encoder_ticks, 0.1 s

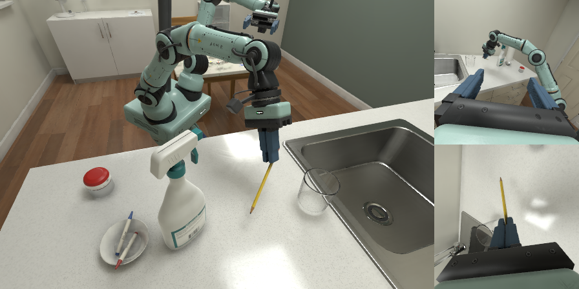R joints -13 27 -28 52 -22 65 -83, 514 -391 128, 36 -35 -87, -87 20 -44, 6. L joints -19 -12 -20 107 64 80 80, 279 92 282, 14 -99 -7, -99 -14 8, 94. Torso joints 245. Camera 579 -776 487, -36 66 -66, 87 48 1
1895,2355,1729,2636,1800,2790,1107,6,1833,1914,1816,3268,2778,2955,2953,94,245

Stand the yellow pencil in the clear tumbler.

1886,2339,1750,2609,1860,2778,1198,0,1833,1914,1816,3267,2778,2955,2954,94,245
